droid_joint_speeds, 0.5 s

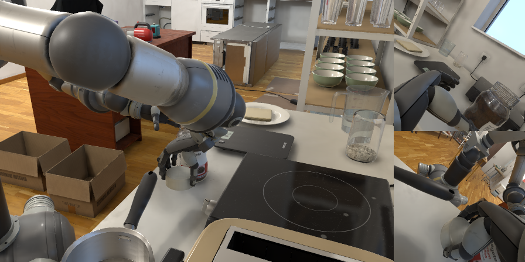R joints 110 61 -119 91 128 -75 -117, 501 -305 64, 0 0 -100, -68 74 0, 56, tips 13 6 105, 19 73 106, 3 76 105, -10 73 102, -23 70 92. L joints 49 29 -68 109 -17 -27 139, 559 -108 104, 11 -96 -24, -99 -12 0, 81, tips 12 11 103, 18 -89 104, 3 -90 105, -11 -90 102, -24 -88 86. Torso joints 200. Camera 277 -920 477, 36 84 -42, 92 -39 2

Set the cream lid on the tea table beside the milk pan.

[-0.19, -0.09, -0.02, -0.14, 0.01, 0.14, -0.10, 0.49, 0.000, 0.000, 0.000, 0.000, 0.000, 0.000, 0.000, 0.000, 0.000, 0.000, 0.000, 0.000, 0.000, 0.000, 0.000, 0.00, 0.03, 0.00, 0.03, 0.01, 0.00, 0.00, 0.00, 0.000, 0.000, 0.000, 0.000, 0.000, 0.000, 0.000, 0.000, 0.000, 0.000, 0.000, 0.000, 0.000, 0.000, 0.000, -0.001]
